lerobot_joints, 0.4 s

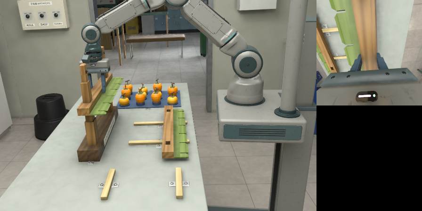R joints 1 41 20 77 -14 64 -75, 649 121 199, 1 0 -100, 99 11 1, 40. Torso joints 582. Base. Camera 211 1263 581, 16 -92 -36, -99 -15 -5
{"j1.pos": 0.6, "j2.pos": 40.9, "j3.pos": 20.0, "j4.pos": 77.4, "j5.pos": -14.4, "j6.pos": 63.8, "j7.pos": -75.3, "grip.pos": 37, "t1.pos": 582.2, "forward.pos": 0.0, "left.pos": 0.0, "turn_left.pos": 0.0}

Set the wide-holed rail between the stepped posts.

{"j1.pos": 0.4, "j2.pos": 43.4, "j3.pos": 19.3, "j4.pos": 80.0, "j5.pos": -15.3, "j6.pos": 58.8, "j7.pos": -74.7, "grip.pos": 0, "t1.pos": 582.3, "forward.pos": 0.0, "left.pos": 0.0, "turn_left.pos": 0.0}
